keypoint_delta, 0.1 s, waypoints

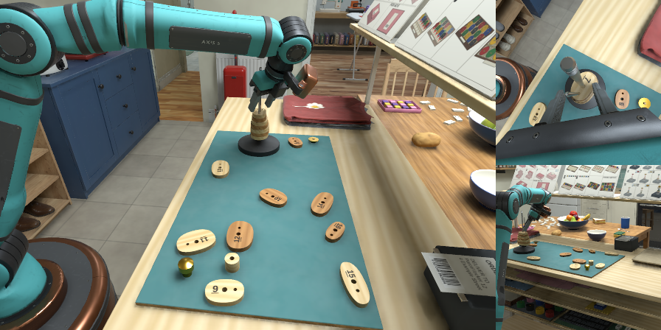R 38 303 844, -30 86 42, 81 -1 59, 52. Camera 461, 0 52 86, 100 0 0

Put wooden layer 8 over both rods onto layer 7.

R508495512501509462482509484
